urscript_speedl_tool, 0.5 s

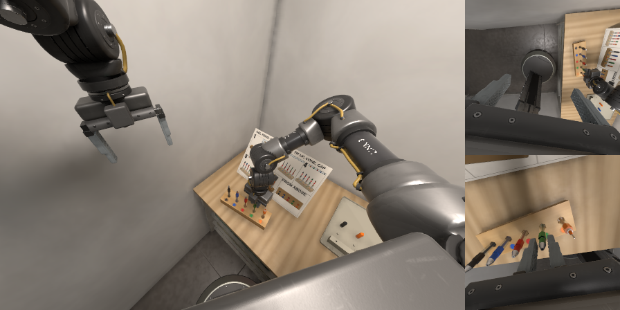R 106 663 332, 1 100 1, 75 0 -66, 19. L -208 245 259, 4 100 -8, 88 0 48, 110. Base. Camera 788, 0 72 69, 100 0 0

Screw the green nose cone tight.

speedl(in_tool([0.000, 0.000, 0.001, 0.00, 0.00, 0.20]), a=5) # right
rq_move(236) # right
speedl(in_tool([0.000, 0.000, 0.000, 0.00, 0.00, 0.00]), a=5) # left
rq_move(0) # left
set_base([0.000, 0.000, 0.000])
